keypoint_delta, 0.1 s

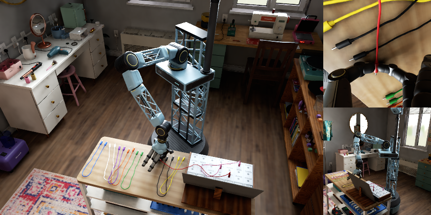R -18 1403 1139, -9 99 -10, -71 -14 -69, 5, tips 0 -17 157, 30 121 160, 0 11 159, -30 121 161. Base. Camera 1410, 0 63 77, 100 0 0

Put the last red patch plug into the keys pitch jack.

R500485500497498496504500503t500502499i500498502m500496499r500497502
